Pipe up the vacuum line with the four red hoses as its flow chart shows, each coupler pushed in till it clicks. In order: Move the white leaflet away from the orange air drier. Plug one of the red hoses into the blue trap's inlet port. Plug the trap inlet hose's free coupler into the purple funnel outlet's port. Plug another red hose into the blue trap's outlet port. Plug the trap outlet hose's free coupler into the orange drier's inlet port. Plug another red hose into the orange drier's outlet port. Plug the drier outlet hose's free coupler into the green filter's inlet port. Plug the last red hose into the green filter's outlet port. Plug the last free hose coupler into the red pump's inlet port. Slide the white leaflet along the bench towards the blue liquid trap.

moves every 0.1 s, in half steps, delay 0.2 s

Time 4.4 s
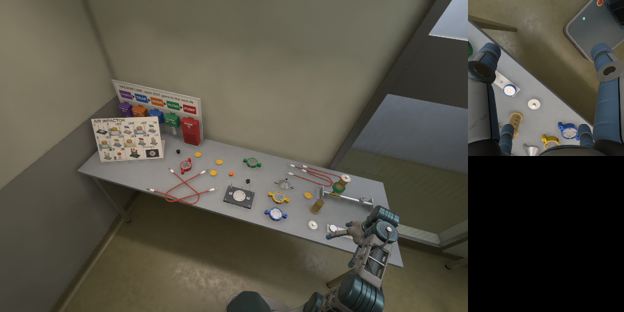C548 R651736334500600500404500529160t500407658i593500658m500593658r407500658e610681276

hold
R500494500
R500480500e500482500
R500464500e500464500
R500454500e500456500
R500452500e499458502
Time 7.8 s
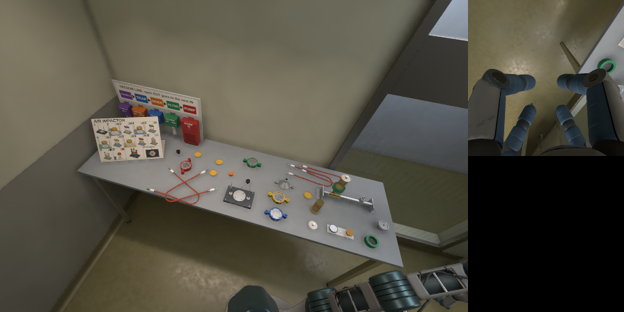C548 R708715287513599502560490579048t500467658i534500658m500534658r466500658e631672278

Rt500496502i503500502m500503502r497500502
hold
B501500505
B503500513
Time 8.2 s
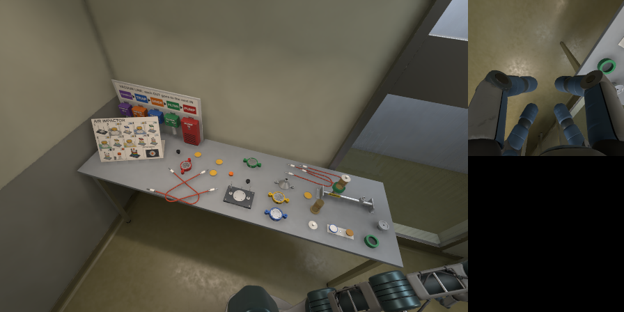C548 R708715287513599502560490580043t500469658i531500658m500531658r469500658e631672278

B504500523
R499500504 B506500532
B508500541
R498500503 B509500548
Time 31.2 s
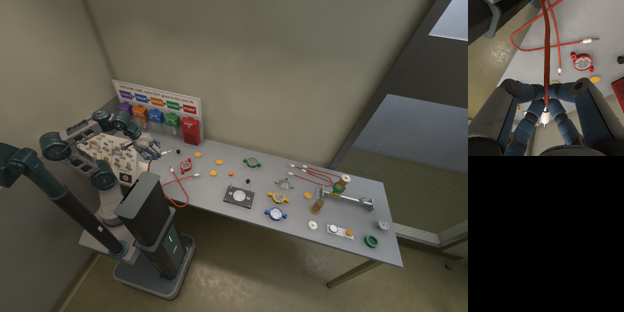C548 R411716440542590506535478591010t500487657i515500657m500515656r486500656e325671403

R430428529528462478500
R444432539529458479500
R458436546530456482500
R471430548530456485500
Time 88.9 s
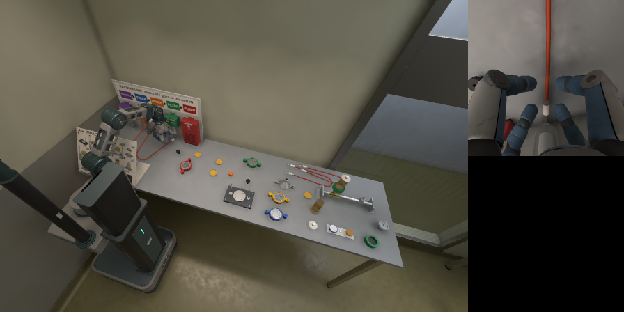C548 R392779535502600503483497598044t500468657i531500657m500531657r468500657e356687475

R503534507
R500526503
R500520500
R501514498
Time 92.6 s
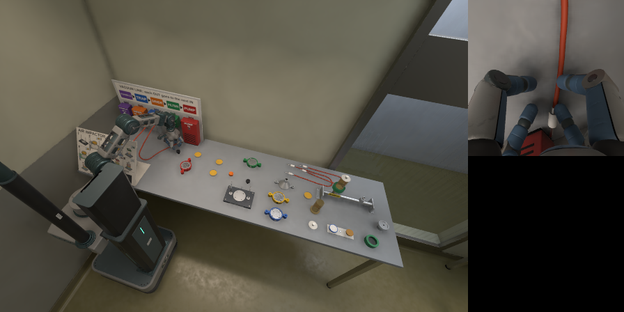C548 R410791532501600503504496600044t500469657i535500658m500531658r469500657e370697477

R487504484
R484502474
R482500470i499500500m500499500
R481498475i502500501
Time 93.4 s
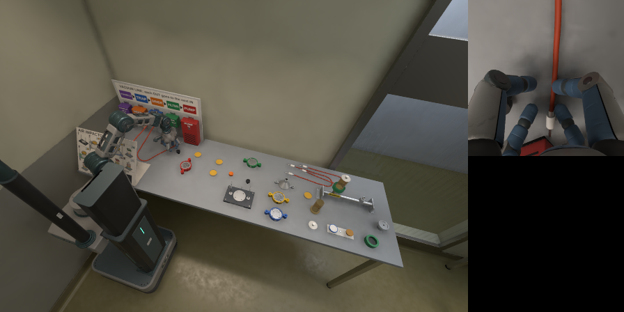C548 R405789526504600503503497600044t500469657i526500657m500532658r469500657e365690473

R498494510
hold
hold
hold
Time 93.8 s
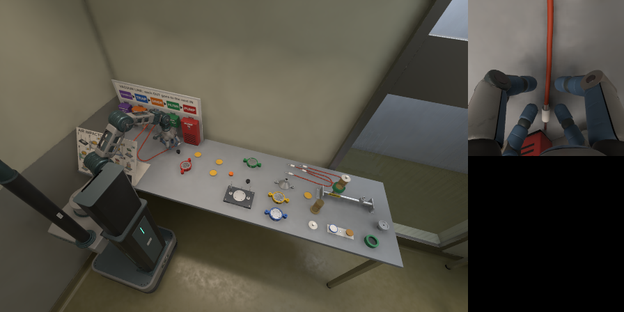C548 R404787528504600503503497600044t500469657i531500657m500532658r469500657e364690474

R509508509
R517516517500502500500
R517520517500504503500
R514516512
R507510505
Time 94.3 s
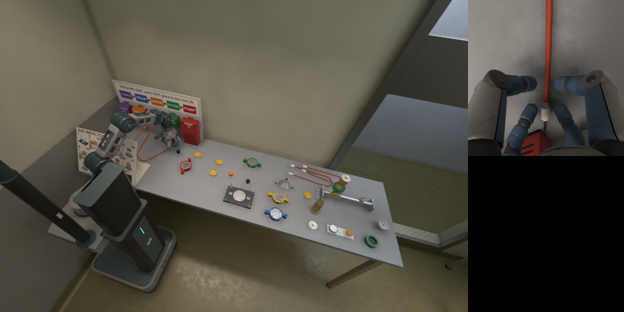C548 R407789531503600503504497600044t500469657i531500657m500532658r469500657e365692476

R502508501
R500510500
R500512500
R500510500
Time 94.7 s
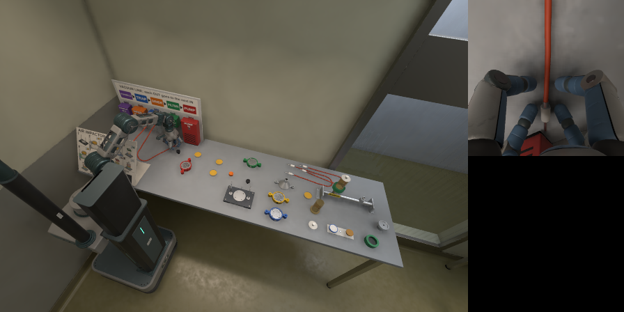C548 R408791532502600503505497600044t500469657i531500657m500532658r469500657e368695477

hold
hold
Rt500504500i496500500m500494499r505500500
hold
Rm500495500
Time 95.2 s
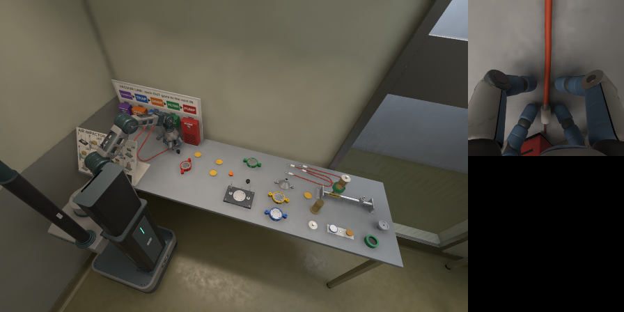C548 R408792532502600503505497600044t500469657i531500657m500532658r469500657e368696477

R499508502501500498500t500504500i496500500m500496500r505500500
Rm500496500r505500500
Rt500503501i496500501m500495500r505500500
Rt500503501m500496500r505500500
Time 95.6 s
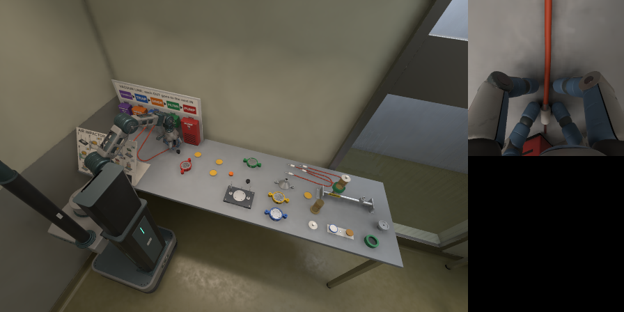C548 R408792531502600503505497600033t500474657i527500657m500526657r475500657e368696477

Rt500503500i496500500m500496500r505500500
Rt500505500i495500500m500496500r505500500
Rt500505500i495500500m500496500r505500500
Rm500496500r505500500
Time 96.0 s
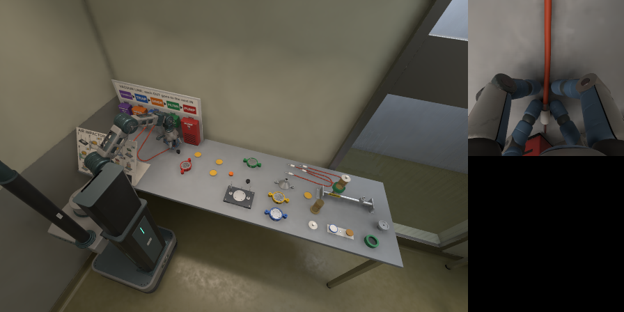C548 R408792532502600503505497600025t500477657i523500657m500521657r480500657e368696477

Rt500504500i496500500m500495500r503500500
Rt500504501i496500501m500500499r500500499
Rt500504500i496500500m500500499
Rt500504500i495500500
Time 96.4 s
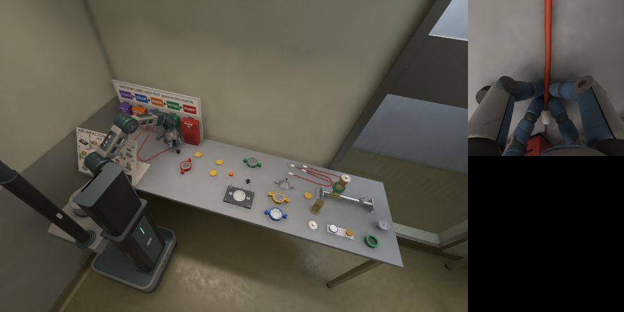C548 R408792532503600503505497600016t500483657i519500657m500518658r483500658e368696477

Rt500505500i495500500
Rt500505500i495500500
Ri494500499m500501500
Rt500501499i492500499r499500501
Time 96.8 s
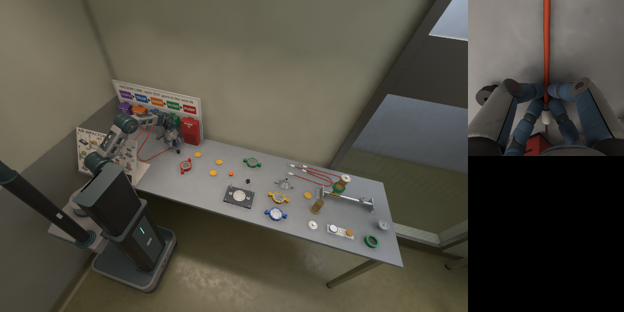C548 R408792532503600503505497600014t500485658i517500658m500518657r483500657e368696477

hold
Rt500508496i489500495m500493497r506500497
Rt500518491i476500486m500480490r521500489
R506512499t500526485i465500475m500469480r532500479
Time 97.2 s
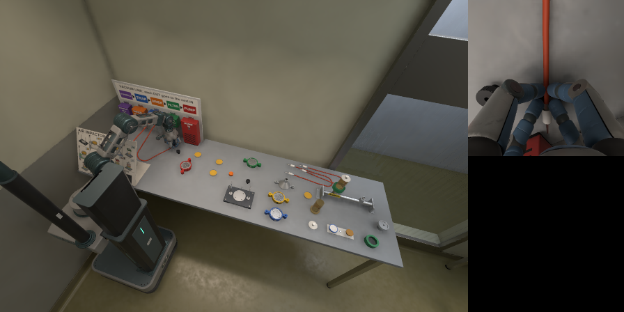C548 R407791532502600503505497600015t500485659i516500659m500519657r482500658e368695477

Rt500527483i462500472m500471480r529500479
R506508499
R506502499
R506490499500500500500
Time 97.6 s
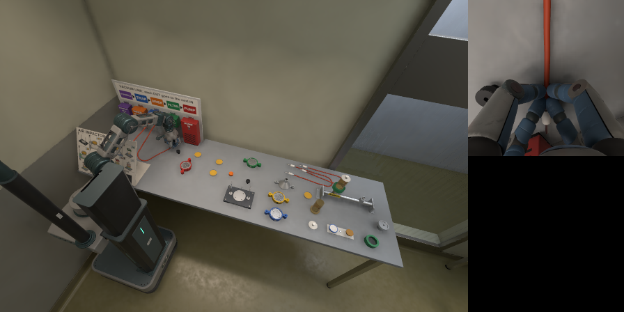C548 R407792532502600503505497600006t500486658i515500659m500511654r489500654e368696477

R503478500
R493462493
R477450481
R464436467499498502500
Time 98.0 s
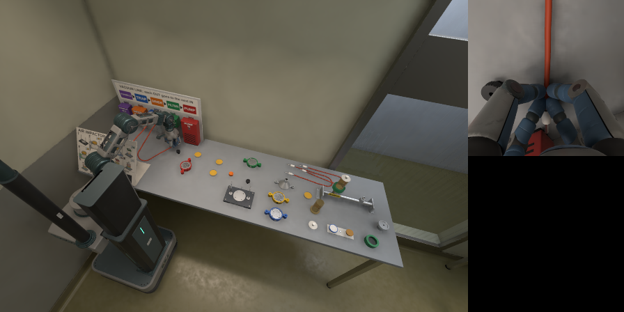C548 R408788531502600503505497600006t500487658i515500659m500511654r489500654e368695476

R455420456499496502500
R453410452500494500500
R451406451498490499500
R454404451498486499500
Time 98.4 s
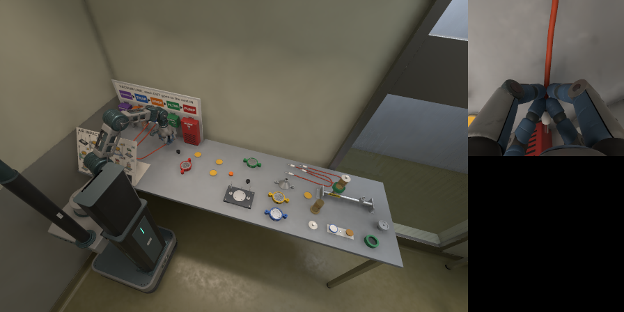C548 R400773524502600504503496600006t500487658i515500659m500511654r489500654e361684469

R456404452500482500500
R459402451500480500500
R459402451501480498500
R453404455501478498500
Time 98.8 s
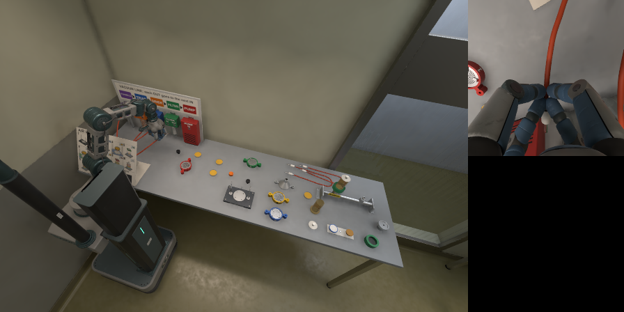C548 R392755515503600505494496600006t500487658i515500659m500511654r489500654e348672456

R446406459501476498500
R434412473503474500500
R417426486503474500500e462494454
R403446503501476498500e464498467
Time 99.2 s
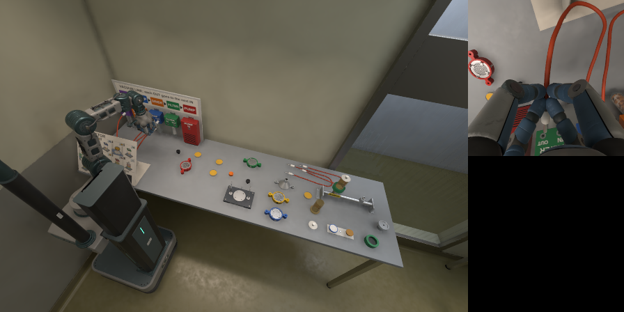C548 R382735505504600507478494597006t500486658i515500659m500511654r489500654e337667442

R396470520498480499500
R393492537498482499500
R395510548497486500500
R405526555497488500500
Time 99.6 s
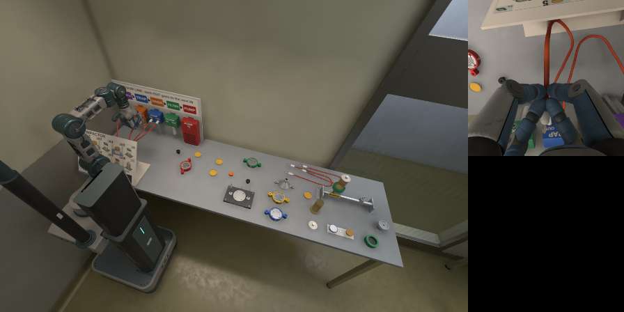C548 R359723506504599510460493591006t500486658i515500659m500511654r489500654e328667434

R413542561500490500500
R424556566500494500500
R437566566500496500500
R452576569502496501500
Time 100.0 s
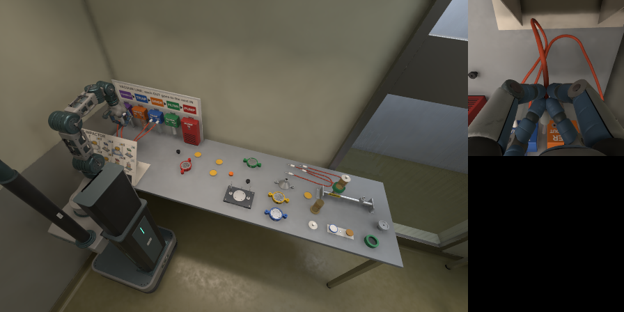C548 R339729518504600509452494587006t500486658i515500659m500511654r489500654e321667441

R464582568
R476578562
R485566548503502502500
R494544530
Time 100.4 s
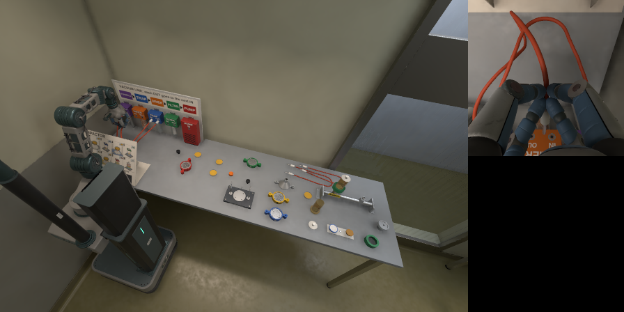C548 R329746532503600509450494586006t500486658i515500659m500511654r489500654e318669454

R501518513
hold
hold
hold
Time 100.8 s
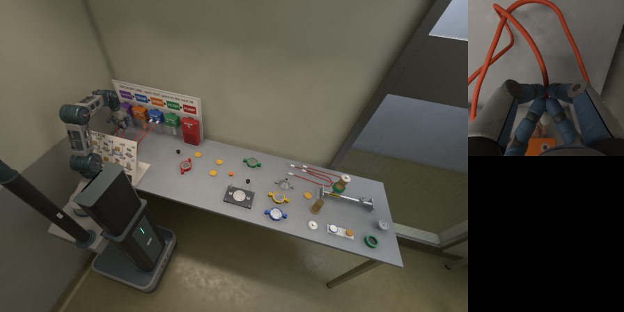C548 R327754538503600510451493587006t500486658i515500659m500511654r489500654e318672462

hold
R507500522499496502500
R514502542497494500500
R519504550497494500500
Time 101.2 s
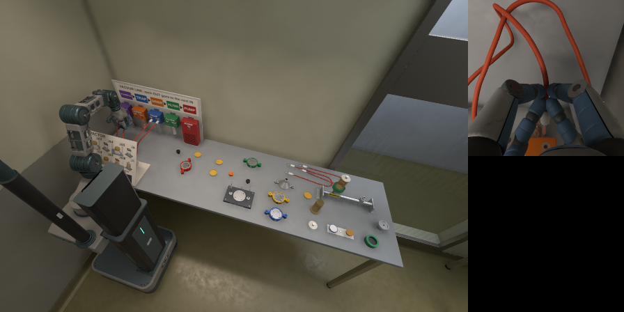C548 R328754538502599510450493587006t500486658i515500659m500511654r489500654e318672461

R515502545497496500500
R510498534
R506500526
R505498521
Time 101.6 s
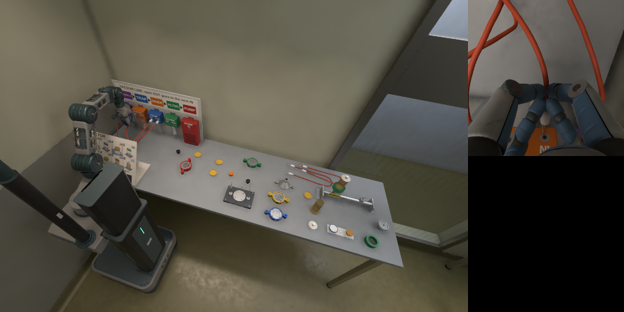C548 R331754548502600507447495585006t500486658i515500659m500511654r489500654e321677471

R506496516502500501500
R505498511
hold
hold
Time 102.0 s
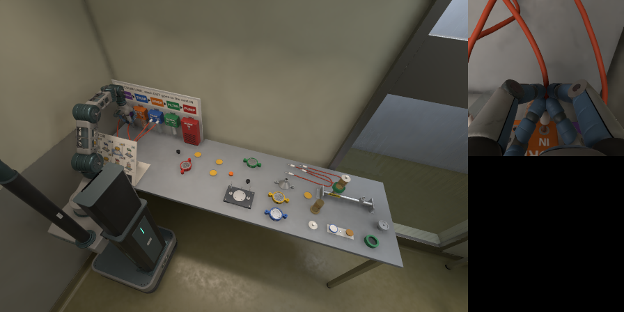C548 R332754552501600507447494584006t500486658i515500659m500511654r489500654e323680476

R504500505
hold
hold
R507498517
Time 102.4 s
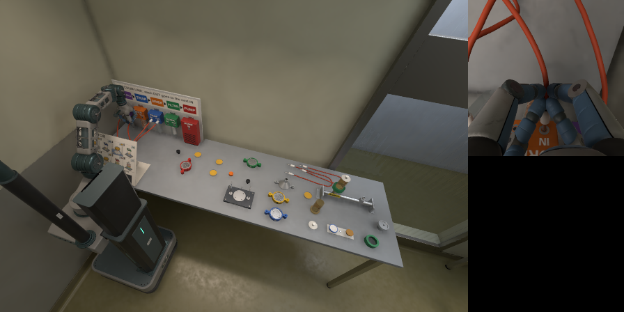C548 R332754552501600507447494584006t500486658i515500659m500511654r489500654e323681476

R510496531
R513498541
R513500541
R514500542
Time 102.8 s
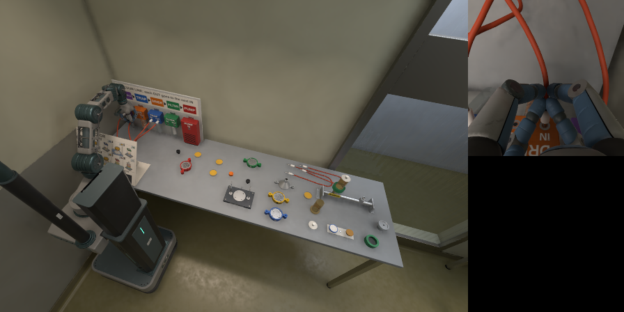C548 R333753554501600506447495584006t500486658i515500659m500511654r489500654e324682478

R512502535
R511502532
hold
R508502523
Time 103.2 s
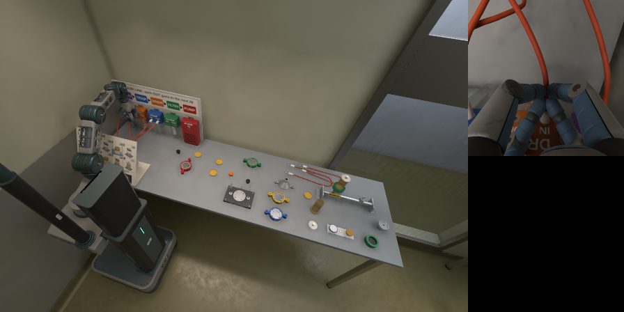C548 R333752557501600505446496584006t500486658i515500659m500511654r489500654e325687483

R505502511
R503502500
R500502490
R498502489
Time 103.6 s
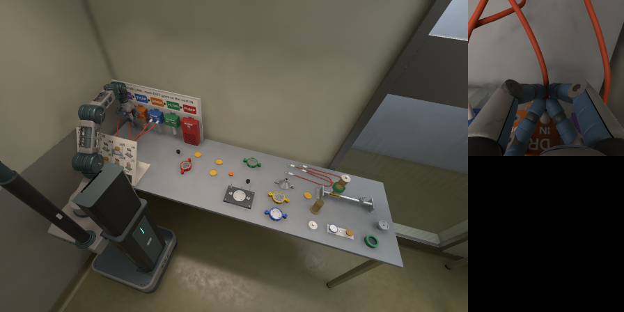C548 R333752557501600507446495584006t500486658i515500659m500511654r489500654e325686482

R496500492
hold
hold
R500500497i463500472m500474481
R503498500t500518488i473500480m500482488r518500487
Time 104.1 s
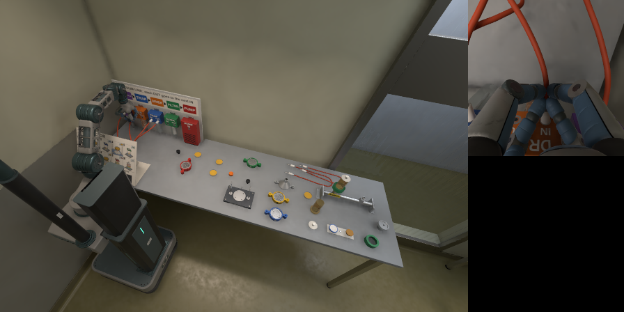C548 R333752556501600509447493585006t500487658i515500659m500511654r489500654e324683479

R501496498t500499496i495500493m500502498r498500498
R501492496502500501500t500484499i514500498m500518503r482500503
R499486492t500481501i517500500m500522504r478500504
R496478485t500482501i519500501m500520504r480500504
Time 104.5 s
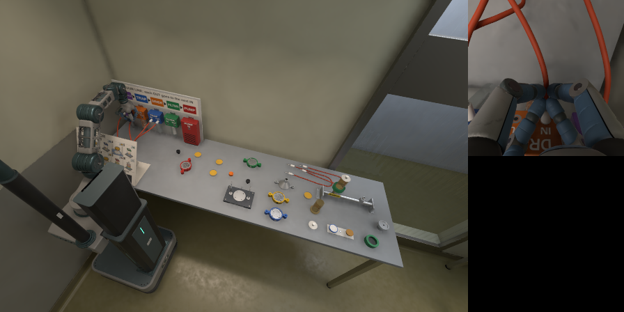C548 R333752556501600508447493584008t500485656i515500657m500512653r489500653e324683479

R494468484t500493501i510500501m500509502r490500502
R499462477498498499500t500499500i503500500r497500500
R528466461502480494500
R561474445504458491500t500501500
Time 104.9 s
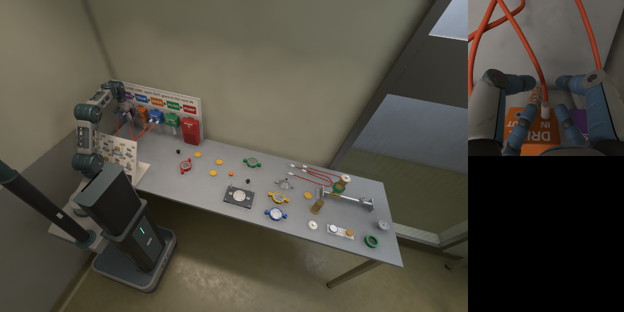C548 R333747553501600509447493584046t500467657i533500657m500532657r468500658e324681476

R584478437506444485500
R589478440507440480500
R581478452507440476500e517474438
R578480462505440472500e515480447
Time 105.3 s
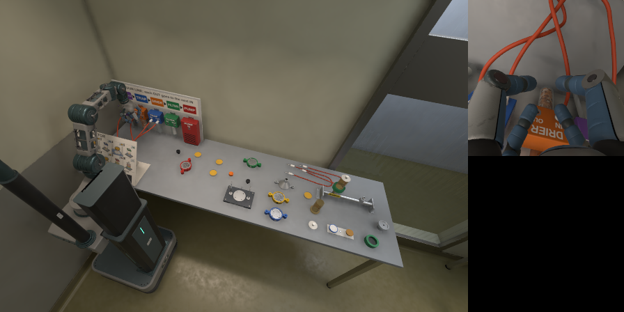C548 R347741542506599514422495563045t500468657i532500657m500532657r468500657e326674465

R583478465503440468500
R588474462501440467500
R597472453500442466500
R603470448498446464500
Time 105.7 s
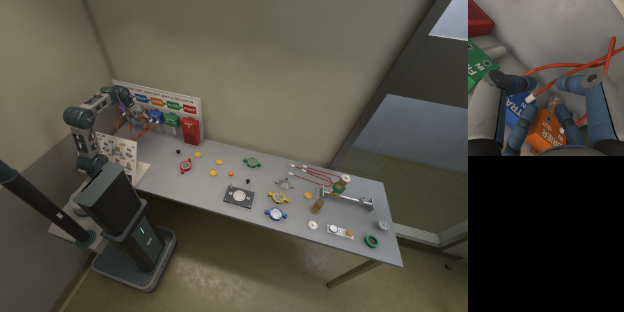C548 R365736534518596524403512523045t500468657i532500657m500532657r468500657e330669452

R589472453497454469500
R568478462497466476500
R538488478498482486500
R512496494499494494500
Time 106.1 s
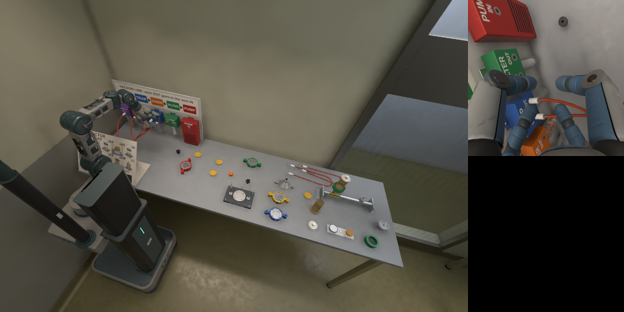C548 R385730524529590532407535486045t500468657i532500657m500532657r468500657e333667441

hold
hold
hold
R500500500 B498500500
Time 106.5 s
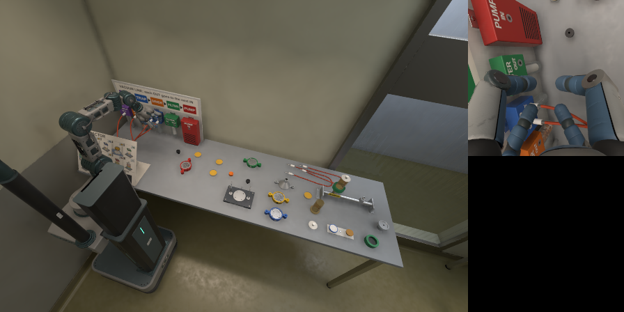C548 R389729523531589533410539481045t500468657i532500657m500532657r468500657e333667438

B494500500
B490500500
B486500500
B482500500
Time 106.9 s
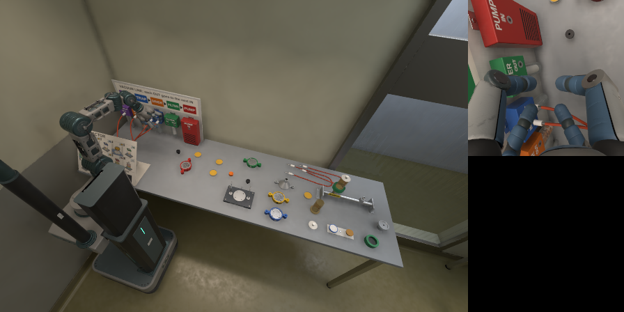C548 R390729522531589533410539481045t500468657i532500657m500532657r468500657e334667438

B477500500
B473500501
B470500501
B467500501
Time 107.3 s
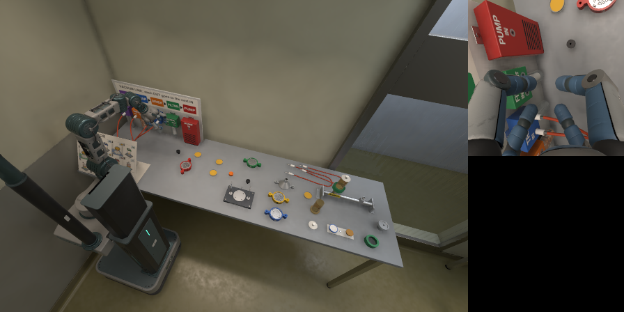C548 R397729520531589533410539481045t500468657i532500657m500532657r468500657e342667436

B463500501
B459500501
B455500501
B452500501
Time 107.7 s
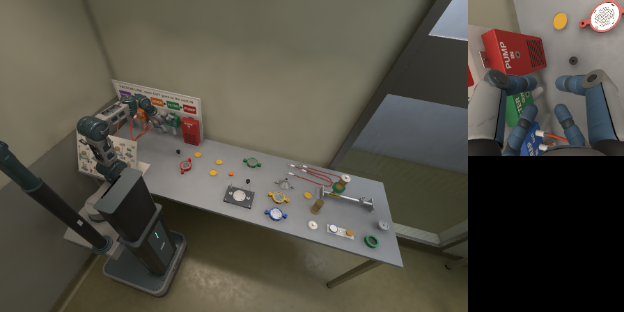C548 R413729515531589533410539481045t500468657i532500657m500532657r468500657e356667432

B449500502
B446500502
B444500502
B441500502
